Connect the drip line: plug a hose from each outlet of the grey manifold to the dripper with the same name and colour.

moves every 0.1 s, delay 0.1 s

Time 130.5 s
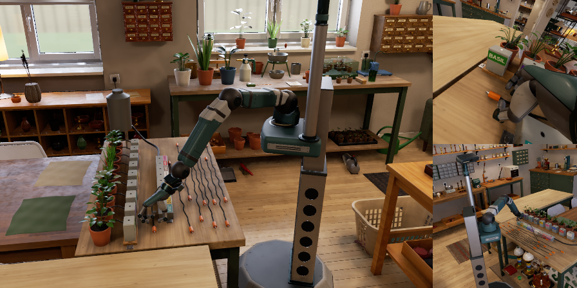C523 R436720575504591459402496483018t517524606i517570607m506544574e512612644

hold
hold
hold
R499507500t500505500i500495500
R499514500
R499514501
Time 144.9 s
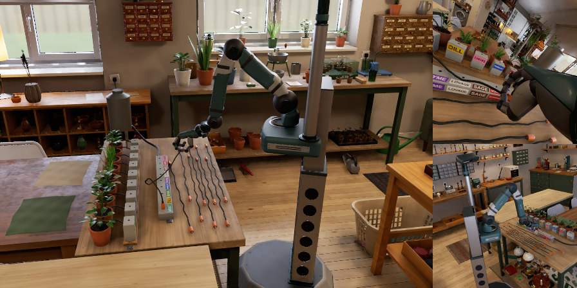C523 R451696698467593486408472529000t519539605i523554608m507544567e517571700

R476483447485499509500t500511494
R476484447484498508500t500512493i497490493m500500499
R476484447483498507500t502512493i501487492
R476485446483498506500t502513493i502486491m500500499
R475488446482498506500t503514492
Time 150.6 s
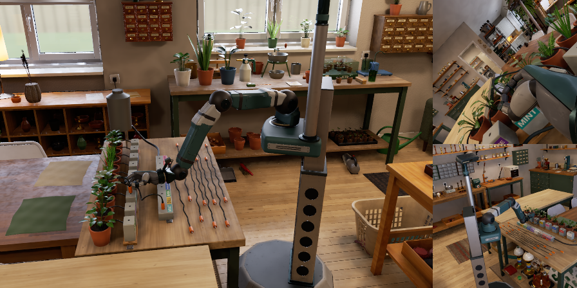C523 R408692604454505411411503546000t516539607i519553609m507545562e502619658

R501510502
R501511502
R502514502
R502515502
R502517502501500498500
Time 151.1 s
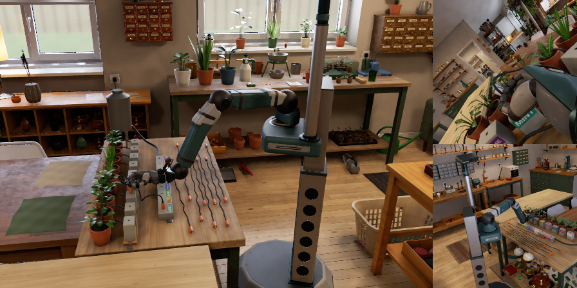C523 R408693604454507411411502546000t516539606i519553609m507545562e501618658

hold
R502514502
hold
hold
R501505501t502511494i502490493m500500501
R501496501t502505498i501497496m500500502
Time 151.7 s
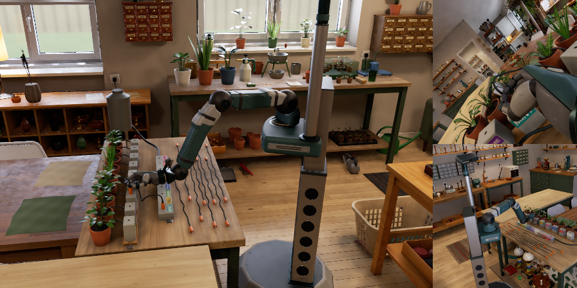C523 R408694604454507411411502546000t516539606i519553609m507545562e501619658

R503493505t501494500i499509499m500499508
R505491510500501500500t500487500i497516499m500500508
R509489516500502500500t500485500i498516500
R510487518m499500505
R508478512503501499500
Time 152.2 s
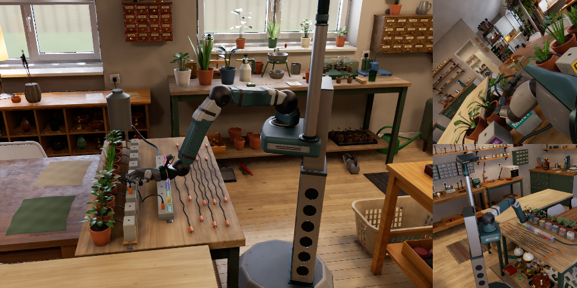C523 R411691609453509412412504547012t517528606i517567607m507544570e502613660

R508468506508500498500m500499503
R515466506516498497500
R525472509523496495500i500499500
R533481512527495494500
R539488514528493493500
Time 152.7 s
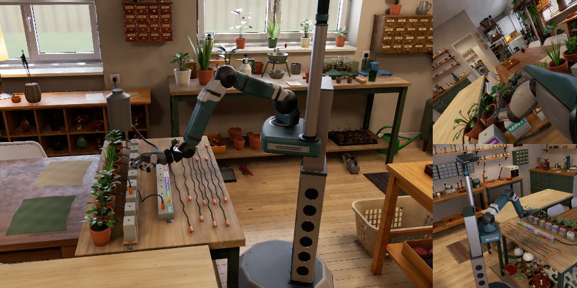C523 R418678614455529416411497546018t517524606i517570607m506543574e509590664

R544493516529491492500
R548494517529489492500
R552496519528487492500
R556498520527486492500
R557503520524486492500
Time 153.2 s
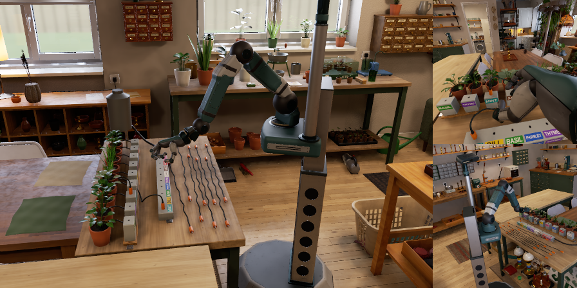C523 R442675624474572436404489527018t517524606i517570607m506543574e525567671

R554511519520487492500
R540532514514490494500
R524551508509494496500
R510560503504497498500
R504557500502498499500
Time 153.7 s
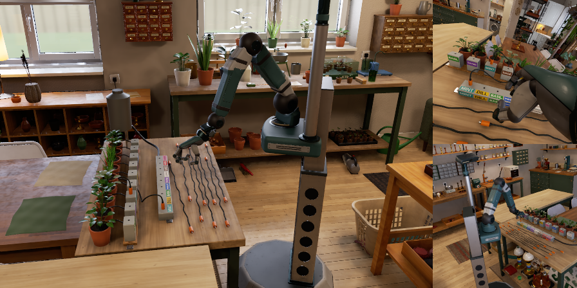C523 R465687634493590458400494505018t517524606i517570607m506543574e531562673

R503551500
R502544501
R501536501501500500500
R500530501
R501522501
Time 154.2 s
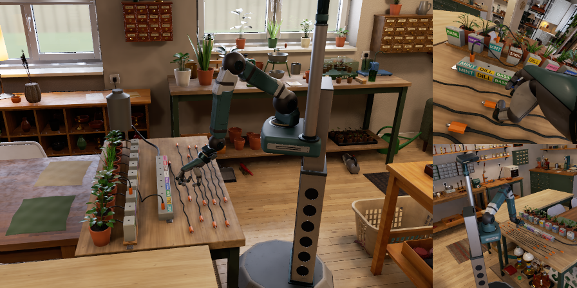C523 R467713634494591460400495503018t517524606i517570607m506543574e514581665

R501516501500500500500
R500508501
R500503500
R500500500
hold
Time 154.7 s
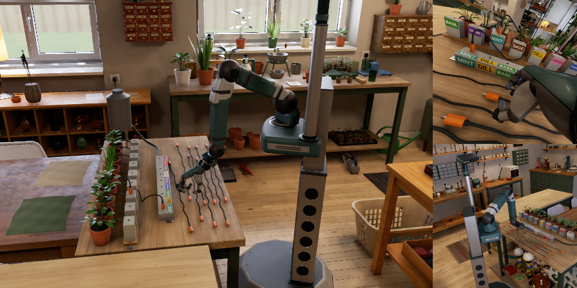C523 R467720635495592460400496503018t517524606i517570607m506543574e511587664

R500501500t500505500i500496500
R500507499501499500500
R499513498i500496500
R499513499t500502500i500496500
R500508500t500502500i500496500
Ri500496500
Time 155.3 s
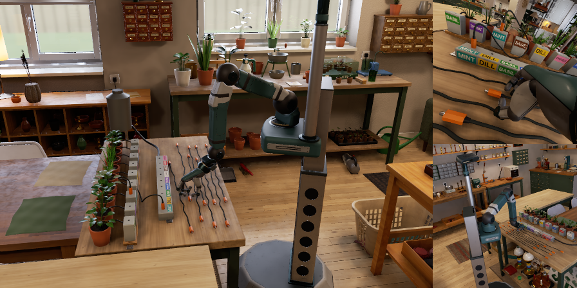C523 R467725634495592461400496502010t517528606i518564607m506543574e509592662

Rt500503500i500496500
Rt500504500i501495500
Rt500504500i501495500
Rt500504500i501495500
Rt499504500i500495501
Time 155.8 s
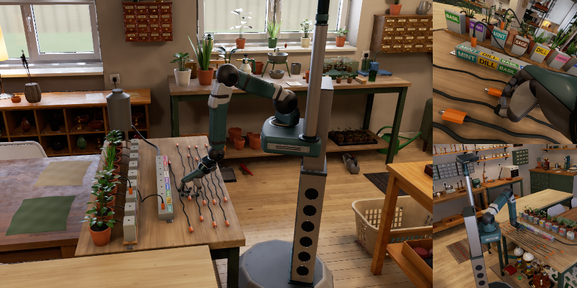C523 R467725634495592461400496502004t518532607i519558608m506543574e509592662

Ri500495500
Rt500502499i500498499
Rt501508495i502492495m500500497
Rt502514492i503488492
Rt502515492i503487491m500500497
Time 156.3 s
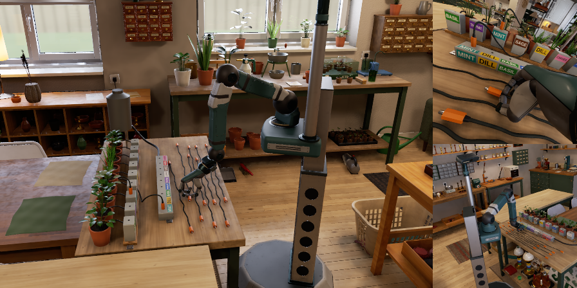C523 R467725634495592461400496502000t518536606i520553607m507543573e509592662

Ri502487492m500500497
Rm500500497
Rm500500497
R500499500t501511494i502490494m500500497
R499492500502498502500t500508496i501493496m500500497
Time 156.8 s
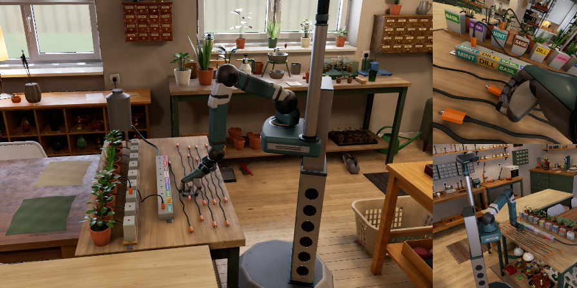C523 R467725634495592461400496502000t518536606i520552607m507544568e509592662

R498483501504495504500m500500497
R497472501507491508500m500500497
R496463502509489511500
R495453503512486513500
R496447505514484515500m500501498
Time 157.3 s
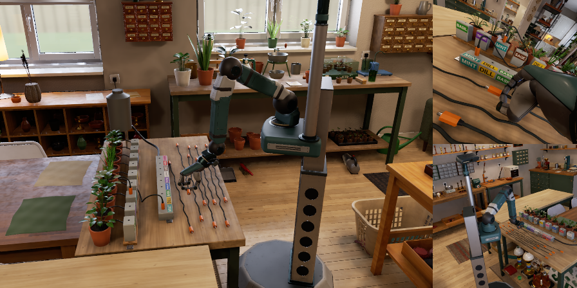C523 R465714635489594468402485490000t518536606i519552608m507544564e513583665

R500447511516484517500
R504453518517485518500t501509495i502492495m500501499
R505461525519487519500t501511494i502490494
R504468530520489519500t501512493i502489493
R493478533521491519500t501514492i502487491
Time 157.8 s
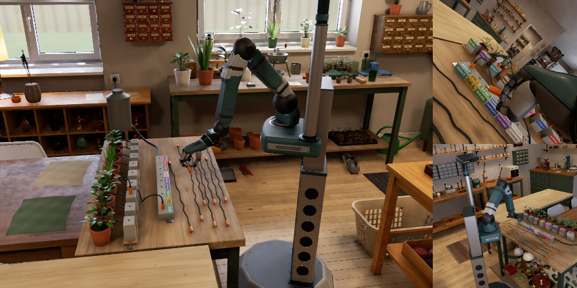C523 R465689643465593491417465457000t518536606i520552608m507545562e527565673

R479487533522493519500t501516491i502486490
R464495532523495518500i503485490
R454500531524496517500t502517490
R449503530524497517500i503484489
R447503529524498516500
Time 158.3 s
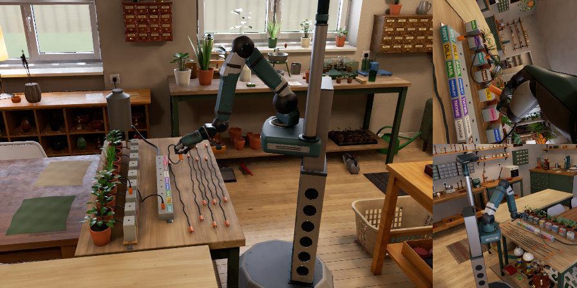C523 R448681662434571522438464430000t518537606i519552608m507545563e521568680

R444503525521499513500
R442502520518500511500
R442502515515500509500
R445502511512500507500
R450503509510500505500
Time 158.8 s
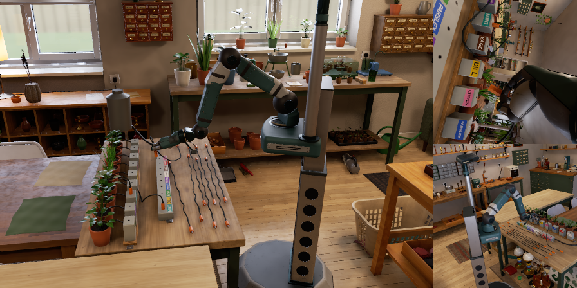C523 R421681673421547540446476420000t518537606i519552608m507545563e510579683

R455504507510500505500
R462507506510499505500
R468510505510499505500
R479513503510499505500
R488515502509499505500
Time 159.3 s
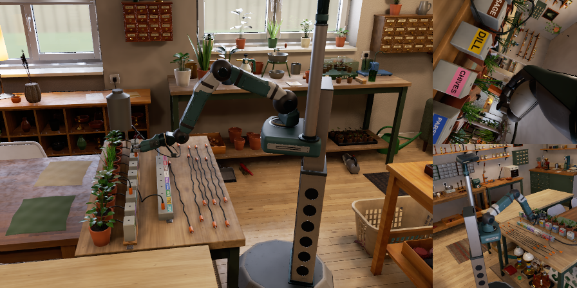C523 R398684677417531547448487416000t518537606i519552608m507545563e502592685

R494514500507499504500
R498511500506499503500
R500506500
hold
hold
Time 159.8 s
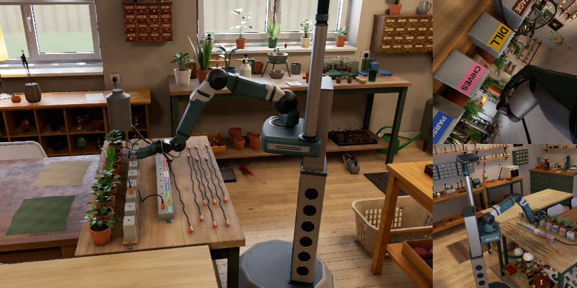C523 R394689678415519549450494414000t518537606i519552608m507545563e498601684

hold
R501501500500500498500
R501502500500500497500
R501502500501500497500
R501502500501500497500
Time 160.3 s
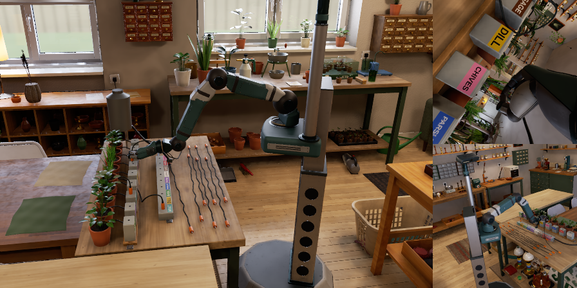C523 R395690678415521549449495414000t518537606i519552608m507545563e498600684

R501502500500500497500
R500502500
R500502500
R500503500
R500504500
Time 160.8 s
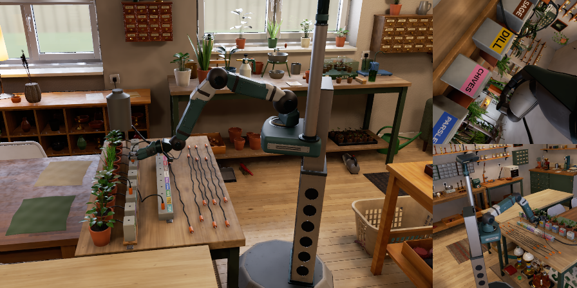C523 R395691678416524549449497414000t518537606i519552608m507545563e499600684

R500505500
hold
R501504500
hold
hold
